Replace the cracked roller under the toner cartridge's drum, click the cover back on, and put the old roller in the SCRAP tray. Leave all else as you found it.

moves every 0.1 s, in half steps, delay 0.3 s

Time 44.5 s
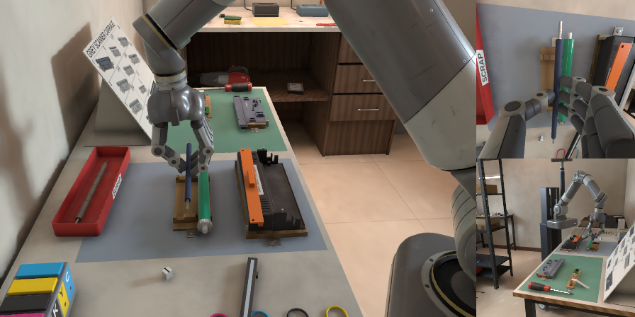C530 R478611436510599502599489511005t500487674i530515677m500515678r470515678e529498366

R604498513497500512500
R604498513499500513500
R602500513499500513500t500527485m500481492r500482492
R597504513498500510500
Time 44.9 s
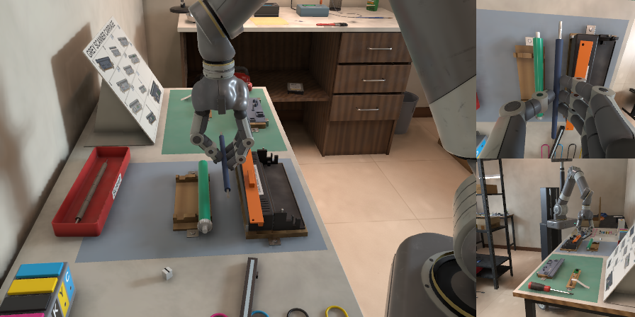C530 R499609438502600500599498511005t500487674i530515677m500515678r470515678e545489365

R588510513499500508500
R564530509499500506500
R538544504498500504500
R517542501
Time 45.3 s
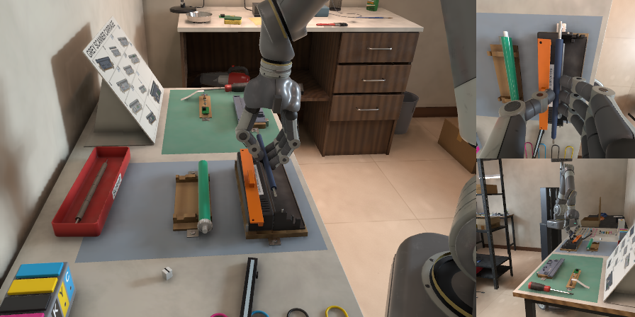C530 R521609441493600499599507511005t500487674i530515677m500515678r470515678e557485365

R506530501
R503514499
R500504500
hold
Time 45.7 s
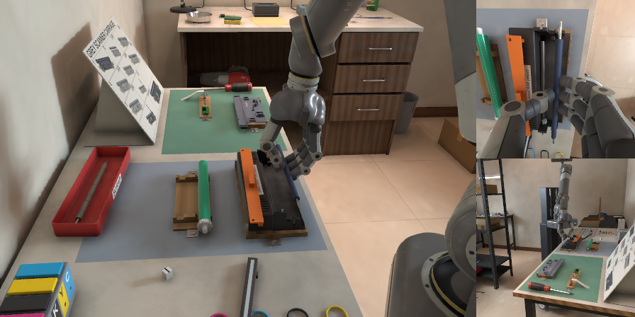C530 R528618441490599498599510511005t500487674i530515677m500515678r470515678e555486369

hold
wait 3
R497508501
R497518501
R495520502502500501500
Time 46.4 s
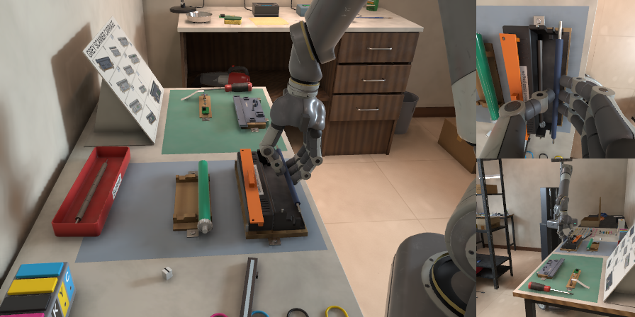C530 R529619441490600498599510511005t500487674i530515677m500515678r470515678e555487369

R492516499
R492512499
R492512499t500526486m500481491r500481491
R496516498
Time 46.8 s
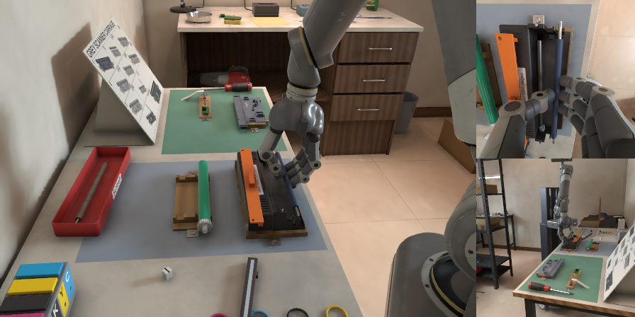C530 R528622442490599499599510511005t500487674i530515677m500515678r470515678e553488371

R501518498
R500520500
R500522500
hold
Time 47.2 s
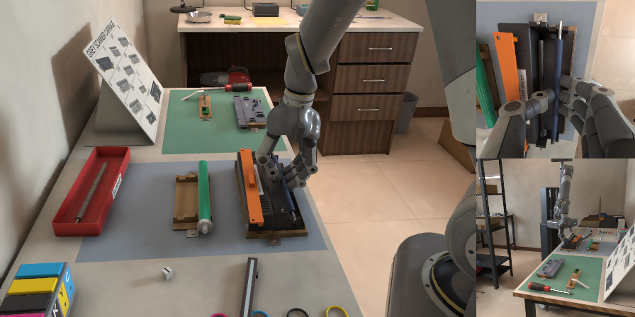C530 R527625441490599499599510511005t500487674i530515677m500515678r470515678e552489372

R498508499
hold
hold
Rt500521490i500486494m500486494r500486494
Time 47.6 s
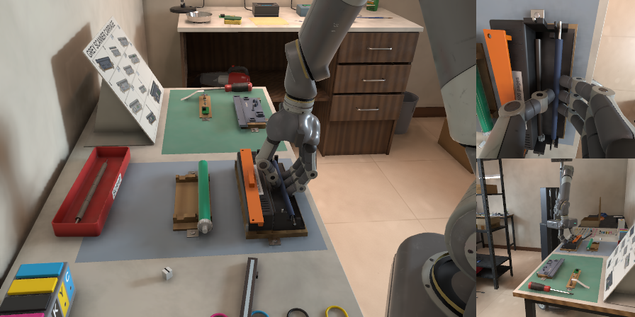C530 R527627442490599499599510511005t500486674i530514677m500514677r470514677e551490374

Rt500507497i500495498m500495498r500495498
Rt500499500i500501500m500501500r500501500
Rt500498500i500502500m500502500r500502500
Rm500501500r500501500
R501498498
R501492498
R503488499
R503484499
R507486499t500499500r500499500
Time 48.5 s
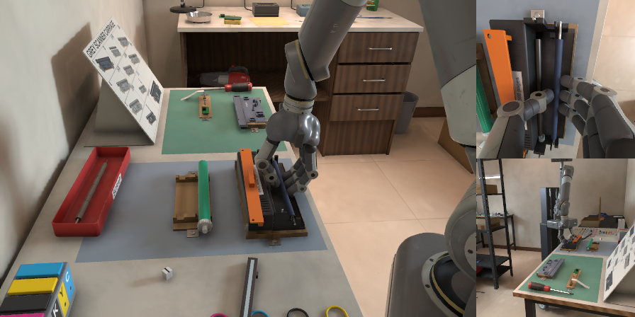C530 R527627442490599499599510511010t500484675i530517678m500517678r470517678e551489373

R513490495t500497501
R519492491r500500501
R520492489m500501500
R515500491r500501500
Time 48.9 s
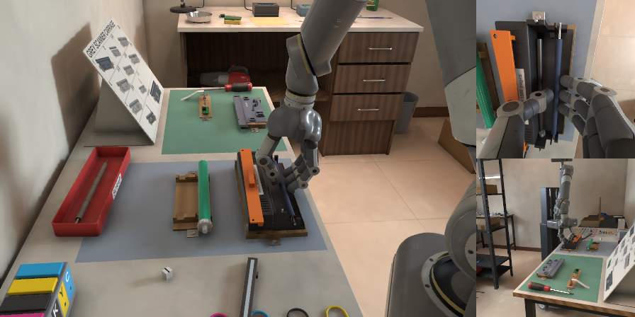C530 R527625441490599499599510511010t500484675i530517677m500517678r470517678e552488372

R509512495t500499501i500501501
R504518500
R503518499t500499500
R503520499
